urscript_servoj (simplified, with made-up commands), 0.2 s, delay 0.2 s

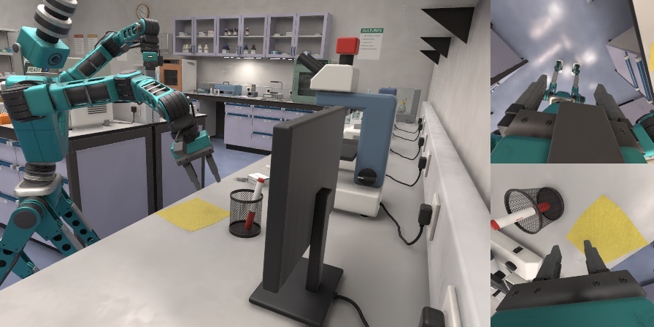R joints 102 2 100 75 99 79 20, 526 -527 111, 40 2 -92, -91 16 -39, 44. L joints 132 8 -101 75 -48 97 -114, 410 -11 316, 0 0 -100, 0 -100 0, 94. Torso joints 154. Camera 363 -1320 388, 31 91 -27, 95 -30 5
right: servoj([1.7832, 0.0315, 1.7496, 1.3093, 1.7289, 1.3772, 0.3562])
right: rq_move(134)
left: servoj([2.3117, 0.1336, -1.7595, 1.3026, -0.8451, 1.6993, -1.9943])
left: rq_move(0)
set_torso([0.154])

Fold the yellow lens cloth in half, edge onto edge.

right: servoj([1.7266, -0.0140, 1.6856, 1.2320, 1.5569, 1.4842, 0.0925])
